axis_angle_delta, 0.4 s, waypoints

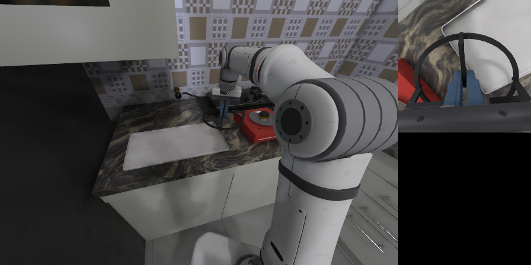R 530 209 165, 1 1 -100, -5 100 1, 6. Camera 5 173 479, 74 21 -64, 27 -96 0

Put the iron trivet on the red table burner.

position: 7.8 -12.3 2.1; rotation: -0.04 -0.12 -0.99 11.4; gripper: 0.0
